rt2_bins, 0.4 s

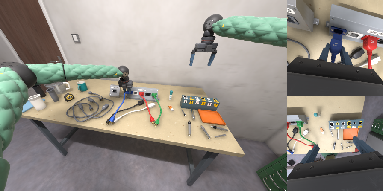R 800 -364 372, 0 0 -100, 0 -100 0, 110. L 888 154 99, 22 -4 -98, -18 -98 0, 34. Camera 153 0 542, 84 1 -55, 1 -100 0

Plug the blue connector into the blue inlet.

0 128 128 128 128 128 128 0 131 127 126 128 128 128 255
